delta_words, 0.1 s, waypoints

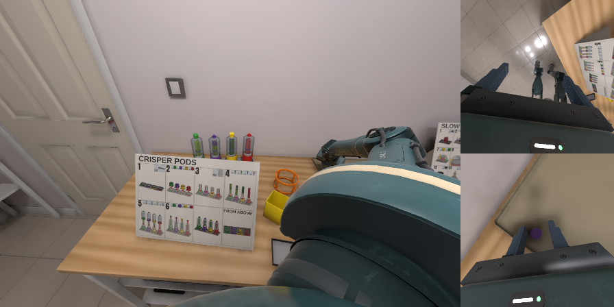R 527 531 625, 46 80 39, 66 -1 -75, 44. L -469 186 92, 0 100 0, 75 0 66, 110. Base. Head -41 36. Camera 571, 0 58 81, 100 0 0

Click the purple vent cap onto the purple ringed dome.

R left 1 down 3 ccw 1 L up 1 B500500500 E499500
